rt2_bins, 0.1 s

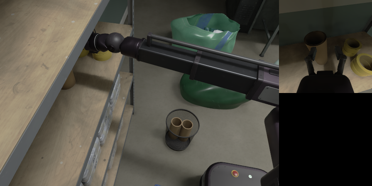R 238 988 1185, 18 95 -27, 98 -19 0, 49. Camera -421 604 1743, 62 11 -77, 19 -98 2

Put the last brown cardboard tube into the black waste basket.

0 128 132 128 128 128 128 78
